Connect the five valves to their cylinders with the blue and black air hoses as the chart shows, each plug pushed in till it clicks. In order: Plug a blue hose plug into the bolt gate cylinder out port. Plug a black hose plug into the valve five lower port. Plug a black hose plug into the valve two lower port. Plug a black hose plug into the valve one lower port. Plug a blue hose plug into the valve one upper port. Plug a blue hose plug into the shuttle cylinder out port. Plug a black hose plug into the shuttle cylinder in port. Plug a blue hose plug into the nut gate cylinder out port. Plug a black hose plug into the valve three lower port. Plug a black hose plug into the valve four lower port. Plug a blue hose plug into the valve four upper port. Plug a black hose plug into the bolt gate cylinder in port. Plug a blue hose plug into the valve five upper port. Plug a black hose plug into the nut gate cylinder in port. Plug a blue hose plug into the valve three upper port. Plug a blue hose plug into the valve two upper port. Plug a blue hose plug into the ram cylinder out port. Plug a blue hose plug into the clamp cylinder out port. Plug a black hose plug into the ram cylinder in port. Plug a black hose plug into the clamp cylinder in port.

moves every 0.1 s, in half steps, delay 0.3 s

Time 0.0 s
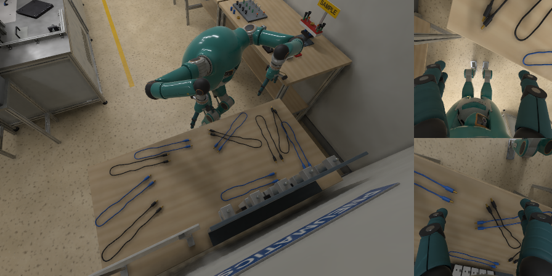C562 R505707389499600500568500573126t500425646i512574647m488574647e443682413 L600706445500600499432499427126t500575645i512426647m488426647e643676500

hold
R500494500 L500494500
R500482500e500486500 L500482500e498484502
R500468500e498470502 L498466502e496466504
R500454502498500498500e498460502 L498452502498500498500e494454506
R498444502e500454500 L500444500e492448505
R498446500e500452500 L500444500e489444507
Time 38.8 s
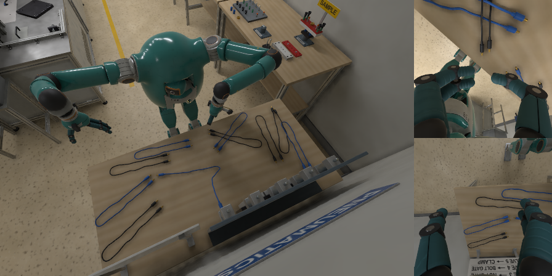C562 R385678345500600501592500540126t500425646i512574647m488574647e338652393 L518706387487599505462500407025t500522630i512479630m488479631e585646430

L500520500
L500542502
L498560502
L498566500
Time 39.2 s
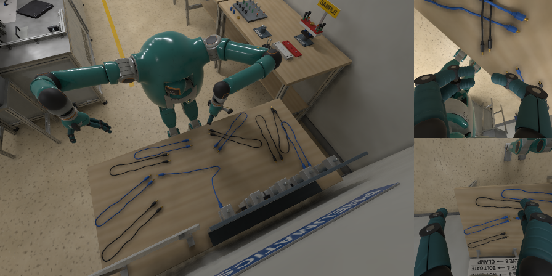C562 R385678345500600501592500540126t500425646i512574647m488574647e338652393 L518706387487599505462500407025t500522630i512479630m488479631e585646430

L498564500
L500558502e500524494
L500546502
L500532500
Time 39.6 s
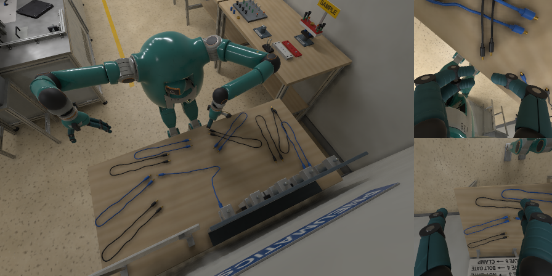C562 R385678345500600501592500540126t500425646i512574647m488574647e338652393 L517717388487599506462500407025t500522630i512479630m488479631e585652428

L500518500
hold
hold
hold
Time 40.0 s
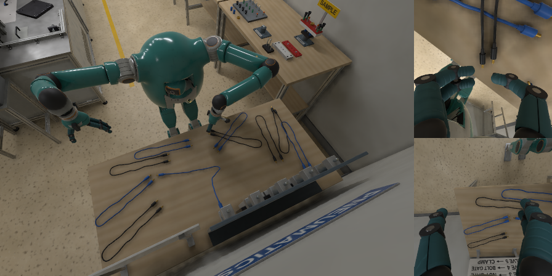C562 R385678345500600501592500540126t500425646i512574647m488574647e338652393 L517727388487599505462500407025t500522630i512479630m488479631e585657427

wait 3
L507510512497496492500t500508500i500492500m500492500
L514520527493494484500t500514504i500484507m500484507
L516524531493494482500t500515508i500487507m500486507
L514522527495494486500t500510507i500490506m500490506
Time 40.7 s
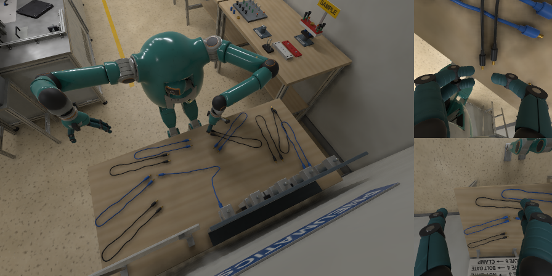C562 R385678345500600501592500540126t500425646i512574647m488574647e338652393 L517728388487599505462500407025t500522630i512479630m488479631e585657427

L509514515497496492500
hold
L500500500
hold
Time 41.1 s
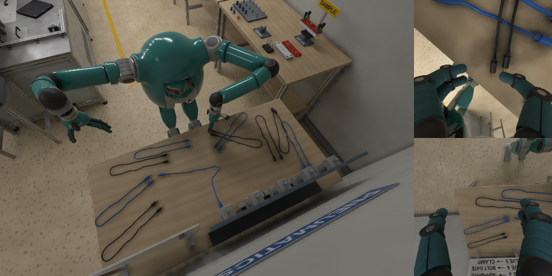C562 R385678345500600501592500540126t500425646i512574647m488574647e338652393 L521733394499600500467500406057t500538637i512464638m488463638e586657428

hold
L500502500
L500510500
L500518500
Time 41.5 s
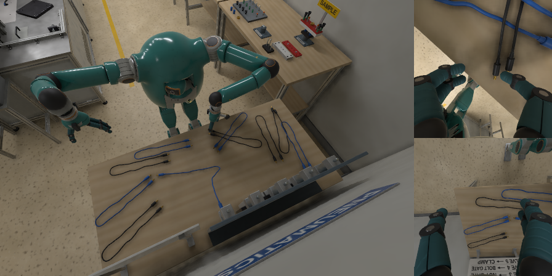C562 R385678345500600501592500540126t500425646i512574647m488574647e338652393 L521733394500600500467500406059t500539638i512462638m488462639e586657428

L500520500
L500516502
L503508510
L505500516t500500499i500504494m500504494
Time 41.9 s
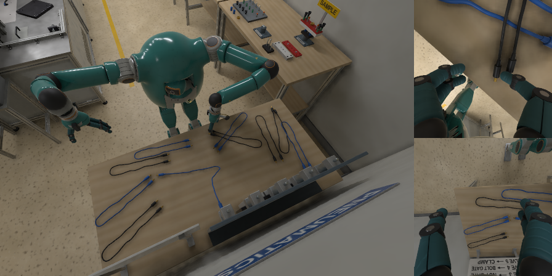C562 R385678345500600501592500540126t500425646i512574647m488574647e338652393 L521736394500600500467500406059t500539638i512462638m488462639e586659427

L503488510i500512492m500512492
L500478500i500512493m500511493
L497474490502500504500i500510497m500510497
L493478484503500508500m500506499
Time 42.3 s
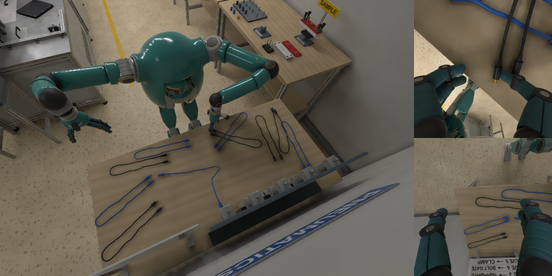C562 R385678345500600501592500540126t500425646i512574647m488574647e338652393 L522737396500600500467500406056t500539637i512466635m488465635e587660429

L491480481505500512500t500498499i500501500m500501499
L491480481505500512500t500492496i500503499m500503499
L491480481505500512500t500496495i500502500m500502500
L491482483503500510500t500489494
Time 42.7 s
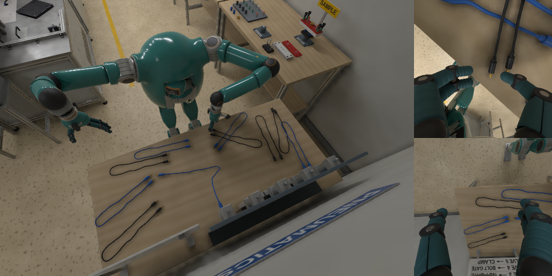C562 R385678345500600501592500540126t500425646i512574647m488574647e338652393 L521732394496600501467500406044t500539636i512477630m488477631e587658429

L495488490502500506500t500489497
Lt500499498i500502499m500502499
Lt500495496i500507497m500508497
Lt500500499i500501500m500501500
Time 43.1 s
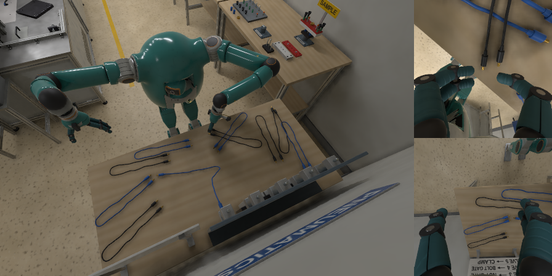C562 R385678345500600501592500540126t500425646i512574647m488574647e338652393 L519728390488599505467500406033t500529630i512479630m488479630e587657429

Lt500493498i500503499m500503499
Lt500498502i500496502m500496502
hold
hold
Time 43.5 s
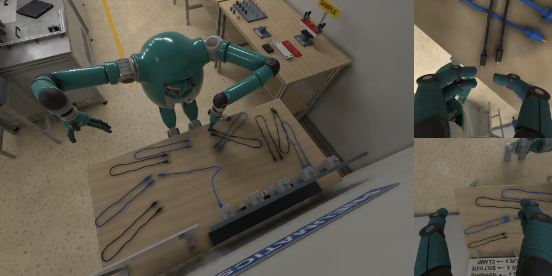C562 R385678345500600501592500540126t500425646i512574647m488574647e338652393 L519727390487599505467500406025t500524628i512482629m488482629e587657429

hold
L502506500
L504510500498502498500
L506510500498504496500e498496498
L504510500498504496500
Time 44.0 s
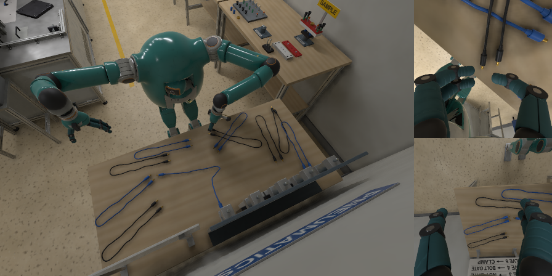C562 R385678345500600501592500540126t500425646i512574647m488574647e338652393 L519727390487599505467500406026t500523630i512479630m488479631e587657429

L504510498498504496500
L504512500
L506510498498504498500
L506510500498504496500
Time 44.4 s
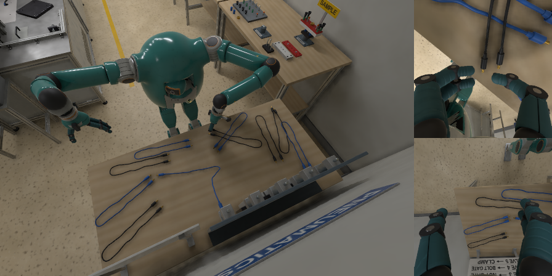C562 R385678345500600501592500540126t500425646i512574647m488574647e338652393 L520730390490599504465500406026t500523630i512479631m488479631e587657429

L504510500498504496500
L504510500498504496500
L506510500
L504510500500504498500
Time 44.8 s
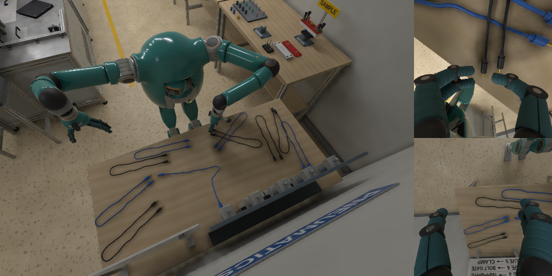C562 R385678345500600501592500540126t500425646i512574647m488574647e338652393 L521732390492600503463500407026t500523630i512479631m488479631e587658429

L502512498
L502512498
L500512500
L500510500
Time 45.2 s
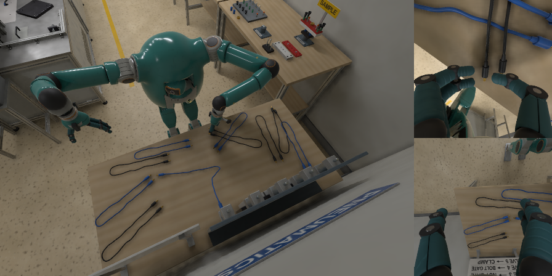C562 R385678345500600501592500540126t500425646i512574647m488574647e338652393 L522734390494600503460500408026t500523630i512479631m488479631e587659428

L500510500
L500510500
L500512500
L500512500
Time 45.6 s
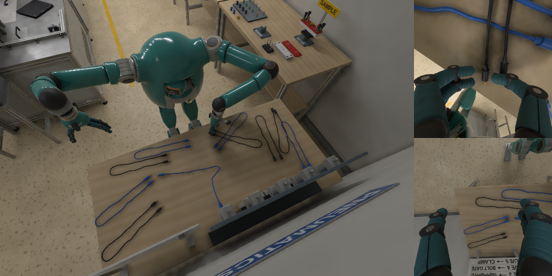C562 R385678345500600501592500540126t500425646i512574647m488574647e338652393 L522737390494600503460500409026t500523630i512479631m488479631e586660428

L500512500
L500500500
hold
hold
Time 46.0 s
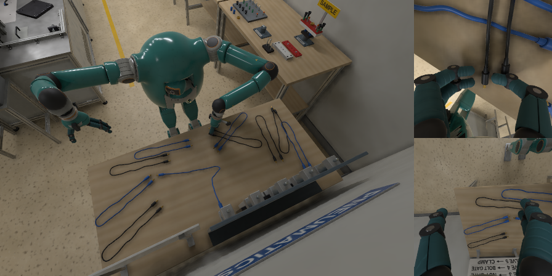C562 R385678345500600501592500540126t500425646i512574647m488574647e338652393 L522739390494600502460500409026t500522629i512479631m488479631e586662428

hold
hold
hold
L500500500
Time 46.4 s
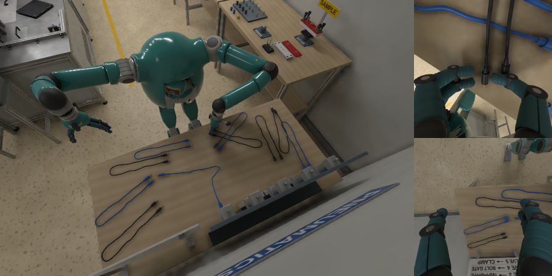C562 R385678345500600501592500540126t500425646i512574647m488574647e338652393 L522739390494600502460500409026t500522629i512479631m488479631e586662428

hold
L502498502t500500501
L503498510
L509498521
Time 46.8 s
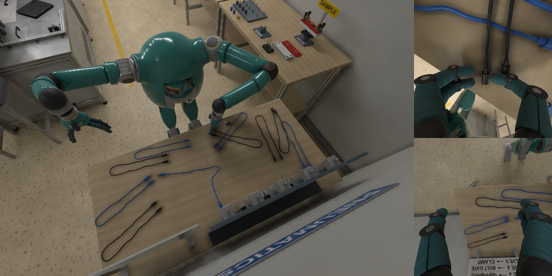C562 R385678345500600501592500540126t500425646i512574647m488574647e338652393 L522739390494600503460500409026t500522629i512479631m488479631e586662428

L512500527
L509500519t500500499
L503502508
L500510502
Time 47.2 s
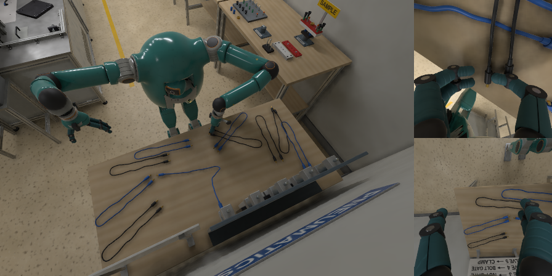C562 R385678345500600501592500540126t500425646i512574647m488574647e338652393 L523738392494600503460500409026t500522630i512479631m488479631e588661430

L500514500
hold
hold
Lt500498500i500502500m500503500
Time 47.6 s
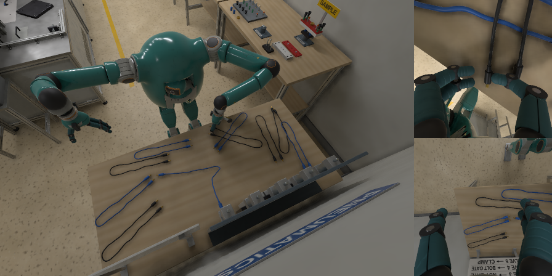C562 R385678345500600501592500540126t500425646i512574647m488574647e338652393 L524739394494600503460500409026t500522629i512479631m488479631e589662432

Lt500495500i500505500m500505500
Lm500505500
Lt500496500i500505500m500505500
Lt500497500i500505500m500505500
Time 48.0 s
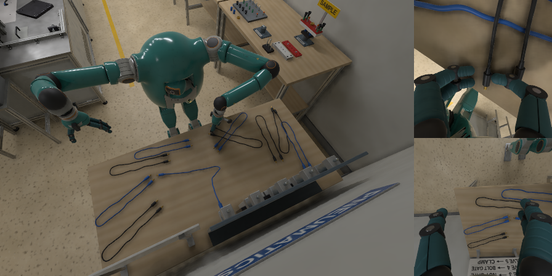C562 R385678345500600501592500540126t500425646i512574647m488574647e338652393 L524740394494600503460500409025t500522629i512479631m488480631e589662432

Lt500497500i500505500m500505500
Lt500497500i500505500m500505500
Lt500496500i500505500m500502500
Lt500501500i500505500m500500499
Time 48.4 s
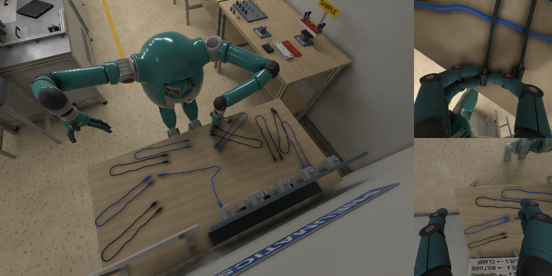C562 R385678345500600501592500540126t500425646i512574647m488574647e338652393 L524740394494600503460500409014t500517629i512485631m488486631e589662431

Lt500500499i500501500m500501500
Lt500496497i500503498m500505498
Lt500489494i500507495m500509496
hold
